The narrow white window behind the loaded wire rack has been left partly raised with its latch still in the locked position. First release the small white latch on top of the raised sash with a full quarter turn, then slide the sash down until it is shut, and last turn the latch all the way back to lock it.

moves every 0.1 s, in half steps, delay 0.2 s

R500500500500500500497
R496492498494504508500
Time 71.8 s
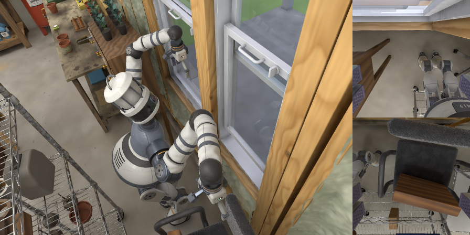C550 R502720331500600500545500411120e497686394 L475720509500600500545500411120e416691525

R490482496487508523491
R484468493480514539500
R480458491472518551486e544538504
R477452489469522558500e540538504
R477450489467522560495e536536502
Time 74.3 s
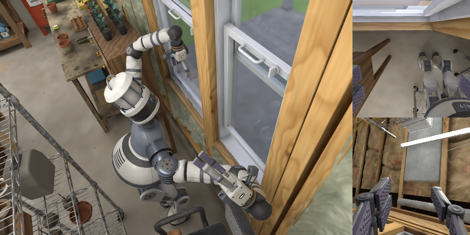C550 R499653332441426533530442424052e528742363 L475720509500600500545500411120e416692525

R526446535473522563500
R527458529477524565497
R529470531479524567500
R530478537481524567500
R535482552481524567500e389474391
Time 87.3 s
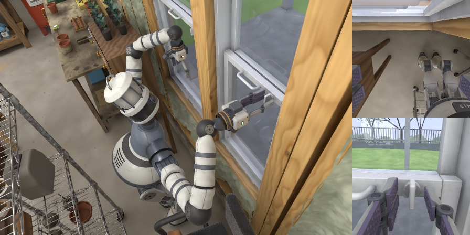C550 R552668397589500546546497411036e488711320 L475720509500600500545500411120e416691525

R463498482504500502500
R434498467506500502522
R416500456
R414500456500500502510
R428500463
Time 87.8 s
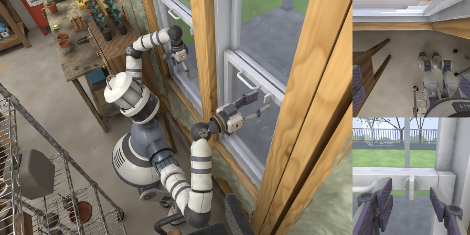C550 R545668394589499546546500411060e487714317 L475720509500600500545500411120e416691525

R453500478
R479500489
hold
hold
hold
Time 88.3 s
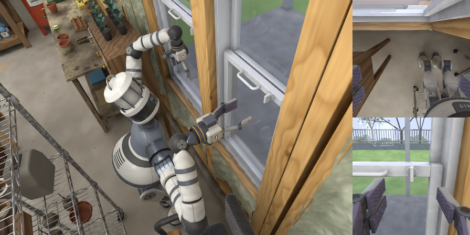C550 R530668386589500546546500411070e484718314 L475720509500600500545500411120e416691525

hold
hold
hold
hold
hold
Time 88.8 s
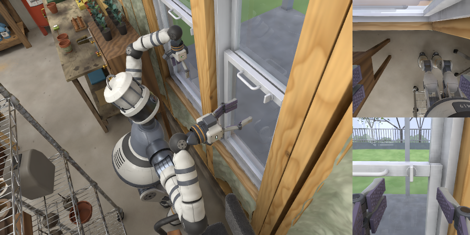C550 R530668386589500546546500411070e484718314 L475720509500600500545500411120e416691525

hold
hold
hold
hold
hold
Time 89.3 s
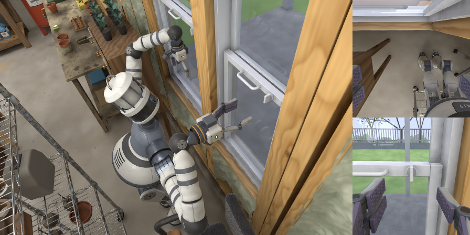C550 R530668386589500546546500411070e484718314 L475720509500600500545500411120e416691525

done
